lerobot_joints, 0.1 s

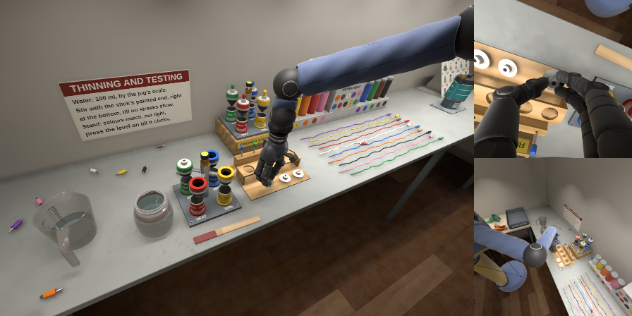R joints 96 68 -120 110 -66 -7 41, 626 -508 88, 1 -1 -100, 1 100 -1, 10, tips 0 -19 176, 15 13 177, -15 14 177. Torso joints 832. Base. Camera 280 45 695, 53 -57 -63, -69 -72 7
{"j1.pos": 96.1, "j2.pos": 67.8, "j3.pos": -119.9, "j4.pos": 109.6, "j5.pos": -66.0, "j6.pos": -7.0, "j7.pos": 40.7, "grip.pos": 6, "thumb_x.pos": 0.0, "thumb_y.pos": -19.0, "thumb_z.pos": 176.1, "index_x.pos": 15.2, "index_y.pos": 13.1, "index_z.pos": 176.9, "middle_x.pos": -15.2, "middle_y.pos": 13.6, "middle_z.pos": 177.2, "t1.pos": 832.2, "forward.pos": 0.0, "left.pos": 0.0, "turn_left.pos": 0.0}

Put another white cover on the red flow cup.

{"j1.pos": 98.9, "j2.pos": 65.3, "j3.pos": -119.2, "j4.pos": 114.9, "j5.pos": -69.4, "j6.pos": -6.2, "j7.pos": 48.5, "grip.pos": 0, "thumb_x.pos": 0.0, "thumb_y.pos": -13.4, "thumb_z.pos": 174.0, "index_x.pos": 15.2, "index_y.pos": 10.6, "index_z.pos": 176.0, "middle_x.pos": -15.2, "middle_y.pos": 10.2, "middle_z.pos": 176.0, "t1.pos": 829.3, "forward.pos": 0.0, "left.pos": 0.0, "turn_left.pos": 0.0}
